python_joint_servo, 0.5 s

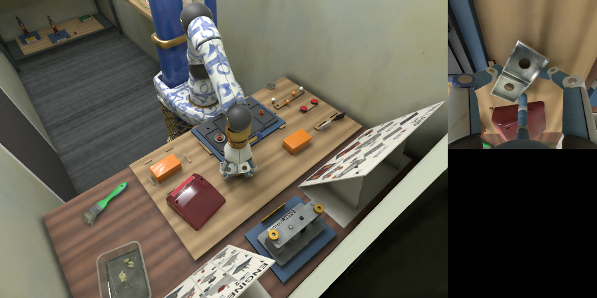R joints 36 28 19 96 -10 58 18, 501 -180 814, 0 0 -100, 84 -54 0, 64, tips 0 -45 147, 31 21 146, -33 20 146. Torso joints 364. Base. Camera 878 -520 1574, -49 37 -79, 63 78 -2
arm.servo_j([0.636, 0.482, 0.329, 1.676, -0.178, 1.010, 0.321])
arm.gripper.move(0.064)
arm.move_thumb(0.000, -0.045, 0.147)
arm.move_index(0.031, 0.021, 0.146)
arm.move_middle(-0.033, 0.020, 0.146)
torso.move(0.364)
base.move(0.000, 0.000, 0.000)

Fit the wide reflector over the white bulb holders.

arm.servo_j([0.658, 0.204, 0.426, 1.975, -0.098, 0.987, 0.117])
arm.gripper.move(0.050)
arm.move_thumb(0.000, -0.036, 0.146)
arm.move_index(0.026, 0.012, 0.144)
arm.move_middle(-0.030, 0.016, 0.145)
